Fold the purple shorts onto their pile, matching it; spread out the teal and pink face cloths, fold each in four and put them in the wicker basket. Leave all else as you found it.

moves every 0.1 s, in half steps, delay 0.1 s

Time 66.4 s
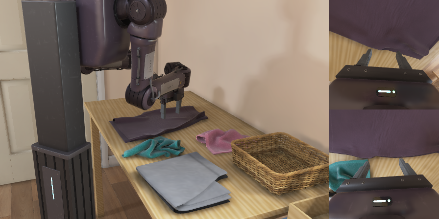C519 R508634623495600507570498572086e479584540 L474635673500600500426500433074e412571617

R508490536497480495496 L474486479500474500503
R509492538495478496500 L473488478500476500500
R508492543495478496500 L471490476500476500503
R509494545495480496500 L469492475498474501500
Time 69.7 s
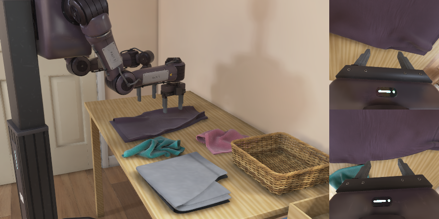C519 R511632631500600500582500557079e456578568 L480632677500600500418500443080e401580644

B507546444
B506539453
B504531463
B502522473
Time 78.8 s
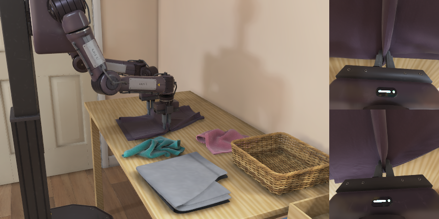C519 R504651627502600501592498538009e444580566 L484651676502600500407502462009e398582675

R498474498501500496500 L496474501503500495500
R498474498501500496500 L498474500501500496500
R498474500501500496500 L498476500501500496500
R500476498501500496500 L498476500501500496500
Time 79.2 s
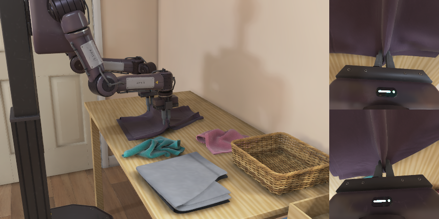C519 R503645627505600502592494538009e442581566 L483645676505600502408505462009e395583673

R500476498501500496500 L498476498501500496500
R498476498501500496500 L498474498501500496500
R498476498501500496500 L498474500503500495500
R498476498501500496500 L500476500
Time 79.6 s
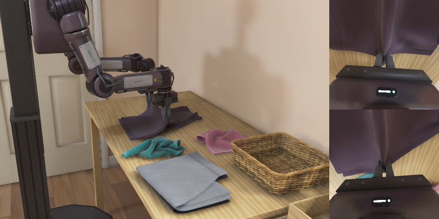C519 R504640627508600503592491538009e439582566 L483640676508600503408509462009e393583671

R500484498
L498496500
L498498500
hold
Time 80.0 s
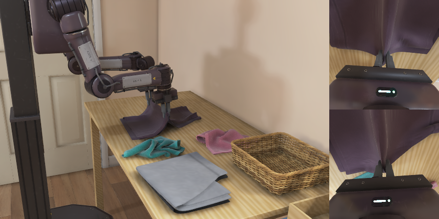C519 R504638627510599504592490538009e438582566 L483638676509600504408510462009e393584670

hold
R498480498503500495500 L498480498503500493500
R498460498504500489500 L498460498504500489500
R498452500504500487500 L498454500504500489500
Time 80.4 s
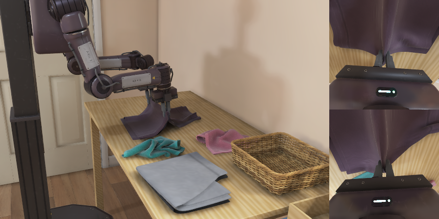C519 R504635627512599505592487538009e437583566 L484635676512599505408513463009e392584670

R498454498504500489500 L500454500504500489500
R502456500504500489500 L500456500504500489500
R502456502504500489500 L502456502504500489500
R502456502504500489500 L502456502506500489500
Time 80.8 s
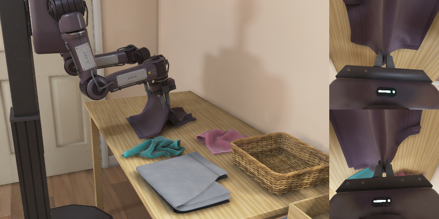C519 R504625627521597508590478537009e433584565 L484625676521598508410522463009e389585668

R502456500504500489500 L502456502506500489500
R502456500504500489500 L502456502504500489500
R502456502504500489500 L502456502504500489500
R502456502506500487500 L502456502504500487500
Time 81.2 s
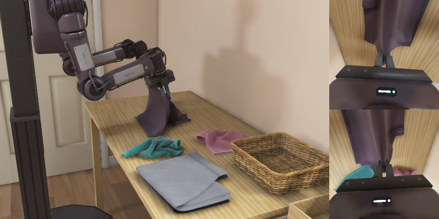C519 R505616627529595512588469536008e431584566 L485616677529595512412531464009e387585668

R504458499506500487500 L502456502504500489500
R504458501504500489500 L504456501504500489500
R507456503503502491500 L507456503506500489500
R509456503505502491500 L509458505505500491500
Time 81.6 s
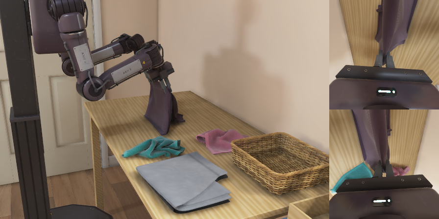C519 R506607628537592515585460535008e430585565 L486606677537592515415540465008e387585667

R511458504504500489500 L509458506505500491500
R513458504502500489500 L513456504504500489500
R515458503504500489500 L515456505504500489500
R515458505504500489500 L518458507504500489500
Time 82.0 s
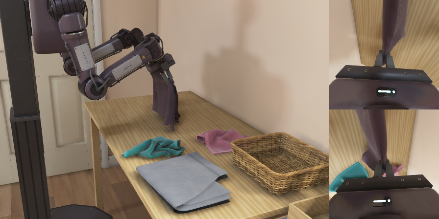C519 R509597629543588517582453533008e431584566 L489597679543588517418547467008e388585668

R518458507504500489500 L518458507505500491500
R520458509505500491500 L520458509505500491500
R522458508505500491500 L520458509504500489500
R522458508502500489500 L522458510504500489500
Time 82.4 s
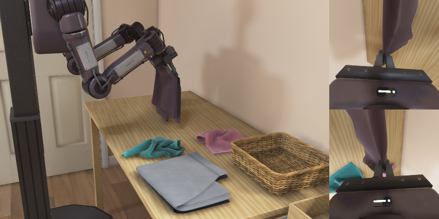C519 R514588631550584521578446532008e435583568 L494589680549585520422553468008e392584669

R522458508502500489500 L522458510504500489500
R524458510504500489500 L524458510504500489500
R524462510505500491500 L522462508505500491500
R513476504503500493500 L513476506
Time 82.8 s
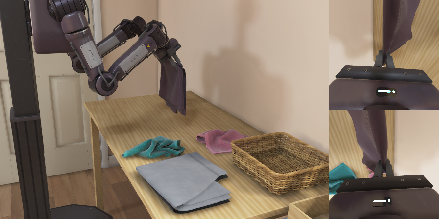C519 R519580633556580522574440530008e441581569 L499580683556580523426560470008e397582672

R502490500 L502490502
L496496499500500498500
R498496498500500500500
R498498498
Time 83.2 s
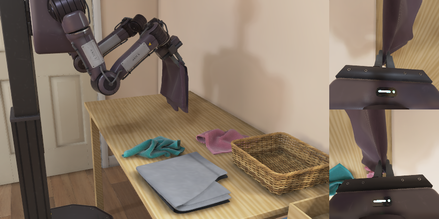C519 R521578634557579523573438530008e443580569 L501578683557579523427561470008e399582673

hold
hold
hold
L498498498
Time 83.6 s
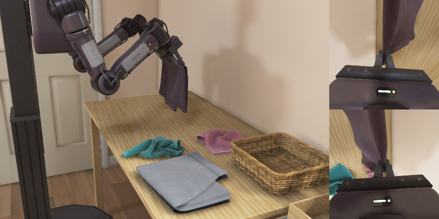C519 R521578634557579523573439530008e443580569 L501578683557579523427561470008e399582673

R497498496
hold
hold
hold
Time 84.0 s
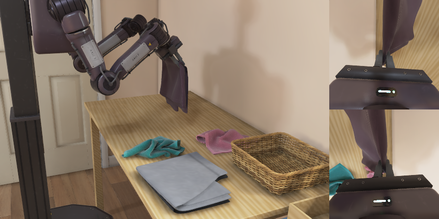C519 R521578634557579523573439530008e443580569 L501578683557579523427561470008e399582673

hold
hold
hold
hold
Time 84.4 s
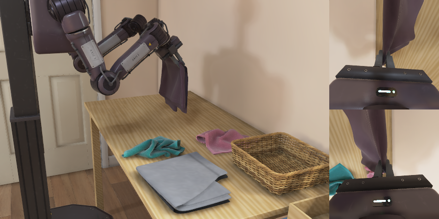C519 R521578634557579523573439530008e443580569 L501578683557579523427561470008e399582673

hold
hold
hold
hold
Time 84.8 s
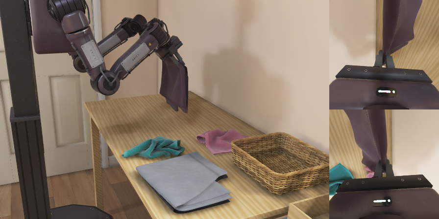C519 R521578634557579523573439530008e443580569 L501578683557579523427561470008e399582673

hold
hold
hold
hold
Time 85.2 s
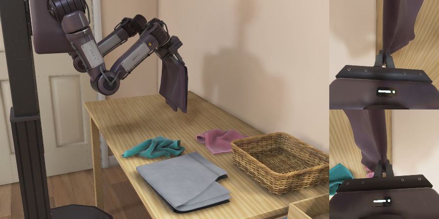C519 R521578634557579523573439530008e443580569 L501578683557579523427561470008e399582673

hold
hold
hold
hold
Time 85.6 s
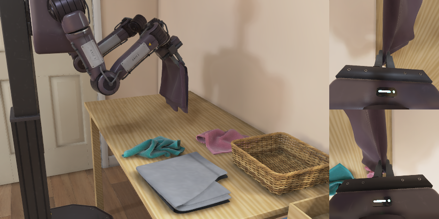C519 R521578634557579523573439530008e443580569 L501578683557579523427561470008e399582673

hold
hold
hold
hold
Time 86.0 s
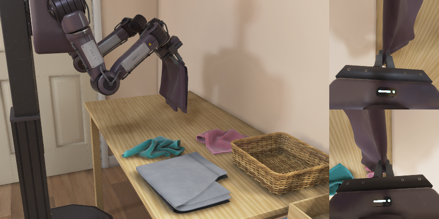C519 R521578634557579523573439530008e443580569 L501578683557579523427561470008e399582673

hold
hold
hold
hold
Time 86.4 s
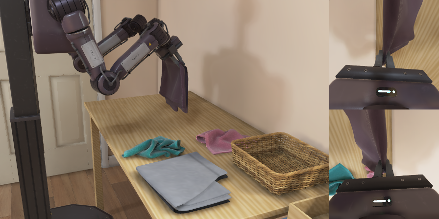C519 R521578634557579523573439530008e443580569 L501578683557579523427561470008e399582673

hold
hold
B500499500
B499496500
